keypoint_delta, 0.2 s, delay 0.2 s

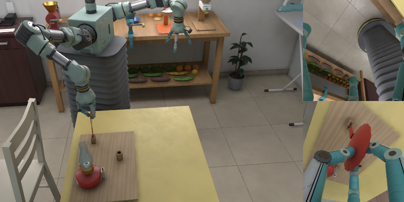R -321 910 1199, 7 100 0, 99 -7 15, 17, tips 0 -6 145, 18 12 146, -18 12 147. L 153 770 1717, 0 100 0, -25 0 -97, 142, tips 0 82 147, 71 -41 147, -71 -41 147. Base. Camera 1107, -1 57 82, 100 1 0

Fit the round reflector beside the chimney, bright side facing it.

R512457473515499491473502511t500508496i498492498m501493499 L500500500500501500500501500
